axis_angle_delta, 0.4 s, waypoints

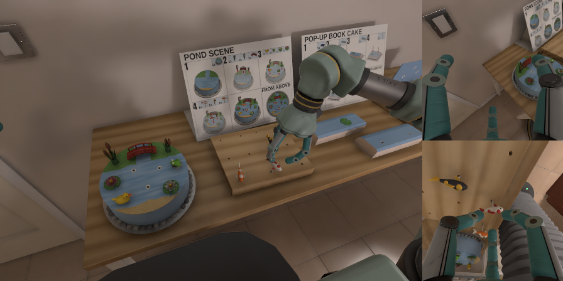R 386 -319 115, -8 23 -97, -97 21 13, 38, tips 0 -27 147, 24 14 147, -23 13 146. L 464 293 309, 76 -46 -47, -36 -89 28, 142, tips 0 82 147, 71 -41 147, -71 -41 147. Base. Head -19 46. Camera 100 -26 551, 65 -22 -72, -32 -95 0

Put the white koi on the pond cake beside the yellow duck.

right position: -0.2 0.0 -3.7; rotation: 0.06 -0.09 0.99 4.7; gripper: 3.8; thumb: 0.0 -0.1 0.0; index: 0.0 0.0 0.0; middle: -0.1 0.1 0.0
left position: 0.0 0.0 0.0
base: 0.0 0.0 0.0
